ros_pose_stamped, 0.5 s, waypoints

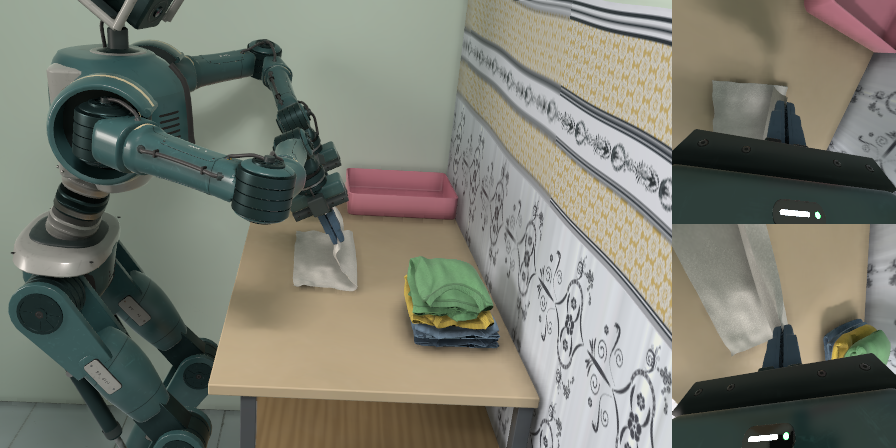R 454 -68 100, 45 10 -89, 89 -4 45, 2. L 457 174 97, 46 11 -88, 89 -4 46, 2. Base. Camera 341 -1385 646, 8 93 -37, 100 -6 6
right_pose: {position: {x: 0.4542, y: -0.0683, z: 0.1003}, orientation: {x: 0.693, y: 0.680, z: 0.203, w: 0.124}}
right_gripper: {position: 0.0021}
left_pose: {position: {x: 0.4571, y: 0.1741, z: 0.0967}, orientation: {x: 0.691, y: 0.681, z: 0.209, w: 0.124}}
left_gripper: {position: 0.0019}
base: {forward: 0.0000, left: 0.0000, turn_left: 0.000}

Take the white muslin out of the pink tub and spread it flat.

right_pose: {position: {x: 0.4233, y: -0.0679, z: 0.0754}, orientation: {x: 0.683, y: 0.674, z: 0.233, w: 0.155}}
right_gripper: {position: 0.0000}
left_pose: {position: {x: 0.4270, y: 0.1731, z: 0.0729}, orientation: {x: 0.677, y: 0.676, z: 0.252, w: 0.144}}
left_gripper: {position: 0.0000}
base: {forward: 0.0000, left: -0.0001, turn_left: 0.000}
